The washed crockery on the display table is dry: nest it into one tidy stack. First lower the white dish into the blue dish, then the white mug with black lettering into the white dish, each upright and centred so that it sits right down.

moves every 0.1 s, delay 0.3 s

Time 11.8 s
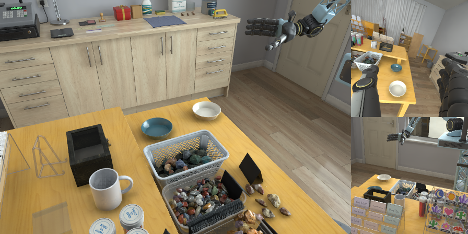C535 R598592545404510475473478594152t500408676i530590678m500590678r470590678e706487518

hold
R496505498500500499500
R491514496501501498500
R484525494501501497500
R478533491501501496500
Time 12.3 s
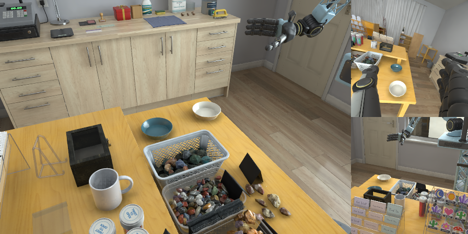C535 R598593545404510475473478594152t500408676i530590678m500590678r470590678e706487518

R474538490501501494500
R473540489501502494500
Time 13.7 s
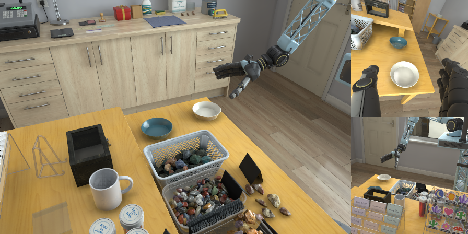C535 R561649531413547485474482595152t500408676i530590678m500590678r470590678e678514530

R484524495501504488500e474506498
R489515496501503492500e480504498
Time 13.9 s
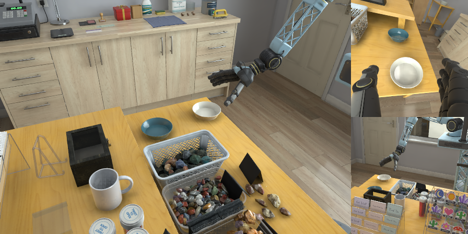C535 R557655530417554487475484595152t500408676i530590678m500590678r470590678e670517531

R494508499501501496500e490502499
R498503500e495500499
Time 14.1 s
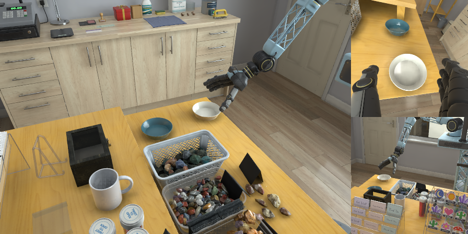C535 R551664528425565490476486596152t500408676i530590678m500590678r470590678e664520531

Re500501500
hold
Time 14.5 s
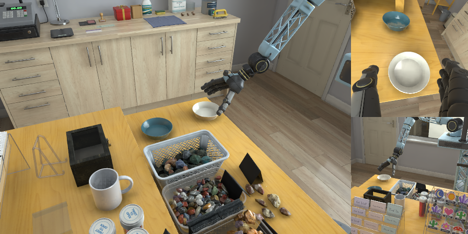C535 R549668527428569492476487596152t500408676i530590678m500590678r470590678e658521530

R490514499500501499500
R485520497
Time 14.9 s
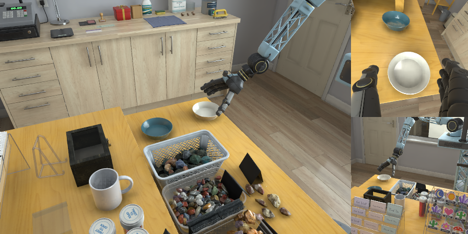C535 R548669528428569492477487596152t500408676i530590678m500590678r470590678e658522530

R489512499t500507500i500493500m500493500r500493500
R493506499t500510500i500490500m500490500r500490500
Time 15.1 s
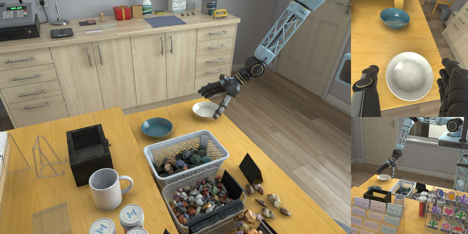C535 R544674527428569492477487596152t500408676i530590678m500590678r470590678e655526530

R497502500t500510500i500490500m500490500r500501500
R499501500t500509499i500490499m500490499
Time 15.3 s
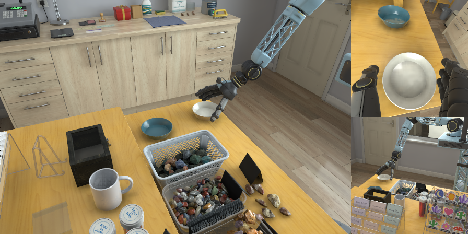C535 R541677527428569492477487596152t500409676i530588678m500588678r470588678e652530530

Rt500508499i500490499m500490499
Rt500494499i500490499m500490499
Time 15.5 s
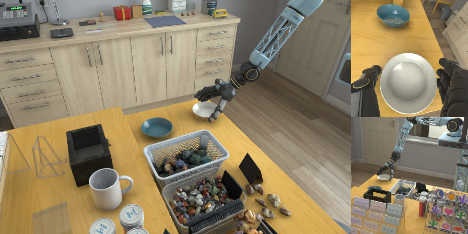C535 R540678527428569493477487596141t500416677i530581679m500581679r470584678e650532530

Rt500499502i500501501m500501501r500496501
Rt500512503i500495501m500495501r500487502
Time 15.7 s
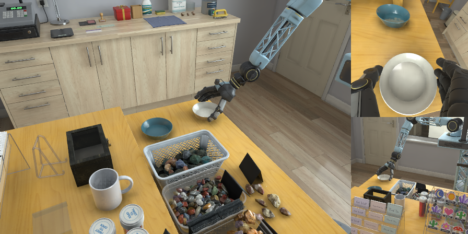C535 R540679526428569493477487596130t500421676i530574678m500574678r470588678e650532530

Rt500526503i500491502m500491502r500482503
Rt500525502i500488501m500488501r500484503
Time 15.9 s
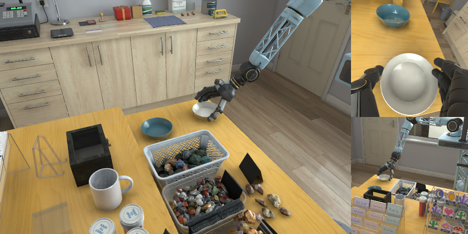C535 R540678527428569493477487596126t500419676i530568678m500568678r470588678e650532530

R499493499i500492500m500492500r500481503
R497482498t500519501i500494500m500494500r500475505
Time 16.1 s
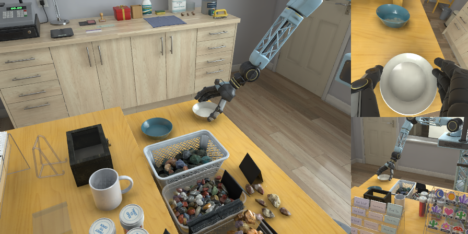C535 R540678527428569493477487596126t500421677i530570679m500570679r470585679e650532530

R489473493t500519500i500495500m500495500r500472505
R478470485t500520500i500495500m500495500r500470505
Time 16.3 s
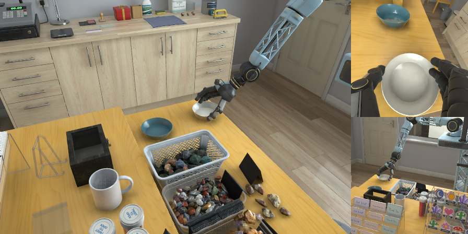C535 R540678526428569493477487596109t500428678i530561679m500561679r470588676e650532530

R467474478500501500500e463472487
R461479475t500518501i500499500m500499500r500474505e455476483
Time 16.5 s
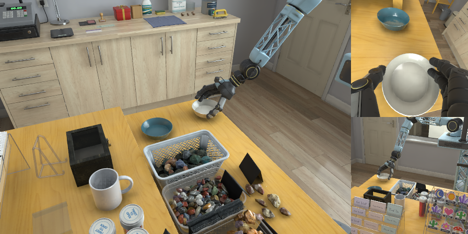C535 R539674526428569493477487596106t500428678i530558679m500558679r470589676e649529530

R459484473500501500500t500515501i500502500m500502500r500476505e451482480
R458488473500501500500t500511501i500504500m500504500r500477505e450484477
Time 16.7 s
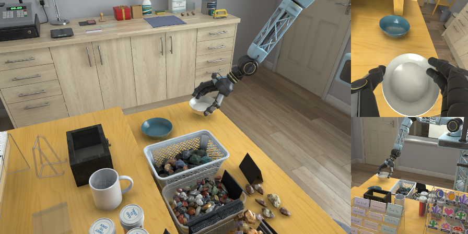C535 R533667523428569493478487597103t500428677i530555679m500555679r470589675e645523528

R458491473t500508500i500505499m500505499r500479505e451487475
R457492472500501500500t500506500i500505499m500505499r500481504e453491474
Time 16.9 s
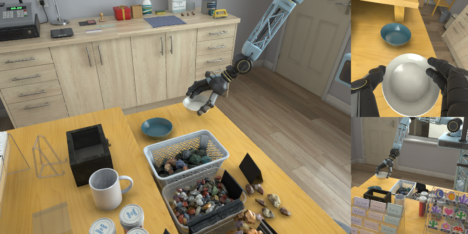C535 R527665518428569493478487597102t500428677i530554679m500554679r470589675e636518525

R457493472r500482505e455494473
R457494473501501500500i500503500m500503500e456495471
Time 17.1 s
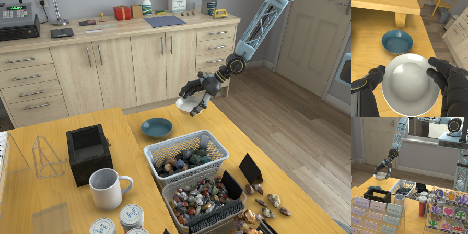C535 R518662513428569494479487597105t500428677i530556679m500556679r470588675e626514520

R457496473501501500500e457496469
R458498472500502500500t500511502i500500501m500500501r500481504e459500469
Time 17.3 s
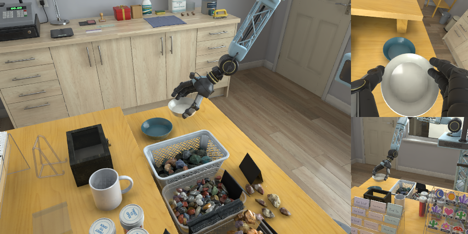C535 R506660506428569494480487597111t500425676i530559679m500559679r470586675e616513515

R460500473t500514502i500498500m500498500r500480504e462502469
R464503476t500517502i500496500m500496500r500479504e465505470
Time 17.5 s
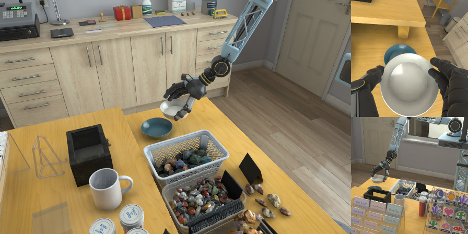C535 R496659501428569495480487597113t500424675i530561679m500561679r470586676e607512510

R472506482501501500500t500520502i500496500m500496500r500478504e473509477
R483509489i500497500m500497500e482508484
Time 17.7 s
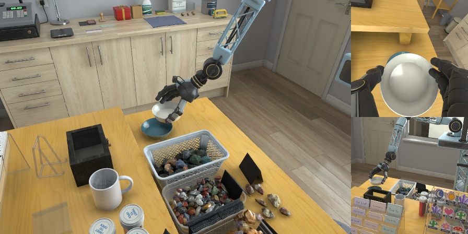C535 R487659495428569496482487597114t500424675i530561679m500561679r470585676e598512504

R493507495500501500500t500518502r500479504e490508492
Rt500515502i500500499m500500499r500479505
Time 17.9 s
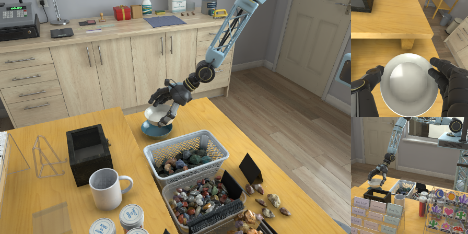C535 R479660490428569496482487597111t500425675i530559679m500559679r470585676e591513498

R500499500t500514502i500501500m500501500r500480505
Rt500512502i500502500m500502500
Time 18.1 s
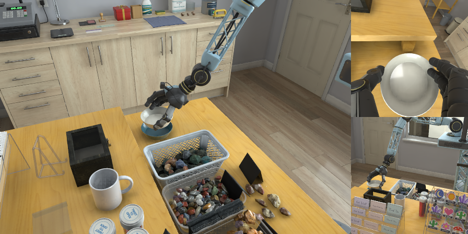C535 R476663488428570497482487598108t500426675i530557679m500557679r470586675e587516494

Rt500510501i500503500m500503500r500482504
R500504501t500509501i500503500m500503500
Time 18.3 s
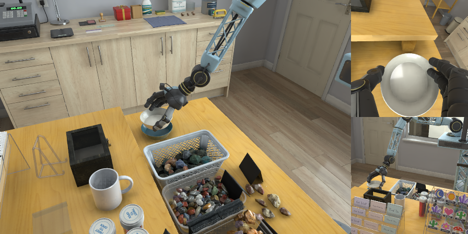C535 R476663488428569497483487598108t500425676i530557678m500557678r470586676e586517494

R500511502499500500500
R500517502498500500500
R500519502t500511502r500482504
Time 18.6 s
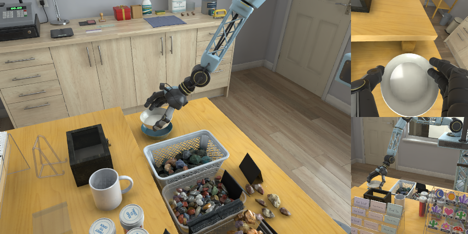C535 R476663488428569497483487598110t500425676i530558679m500558679r470586676e586516494

R500519502t500505501r500491502
R500518500t500500501r500501500e500519502
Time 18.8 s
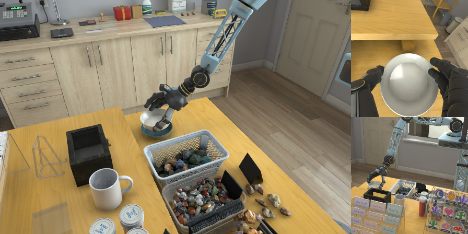C535 R476665488428570496483487598112t500424675i530560679m500560679r470585676e586519495

R501514500t500499500
R501509500i500501500m500501500r500501500
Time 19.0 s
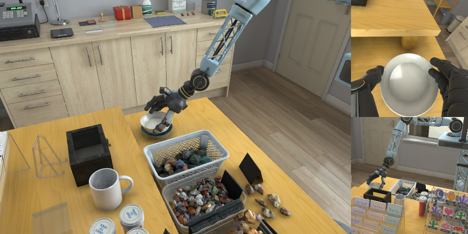C535 R476669489428569495483489598113t500424675i530560679m500560679r470585676e587524496

R500504499t500499500i500502500m500502500r500500501
R500503499t500498500i500503500m500503500r500501501
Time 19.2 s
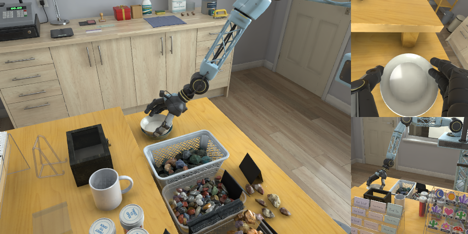C535 R475673489428569495483488598114t500423675i530560679m500560679r470586675e587528496

R501501500t500495500i500507500m500507500r500503501
R501498500t500495500i500513500m500513500r500504502
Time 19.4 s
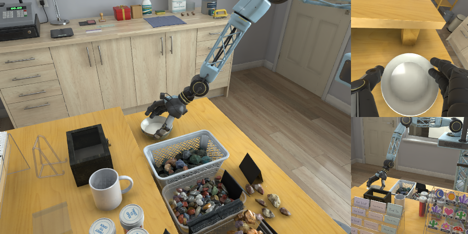C535 R476676489428569495483489598114t500423675i530560679m500560679r470588675e587530497

Rt500494501i500515500m500515500r500502502
Rt500492501i500512500m500512500
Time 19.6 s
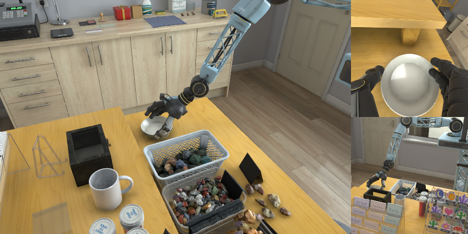C535 R476676489428569496483488598116t500422675i530562679m500562679r470589675e587531496

Ri500511500m500511500r500498501
Rt500493500i500509500m500509500
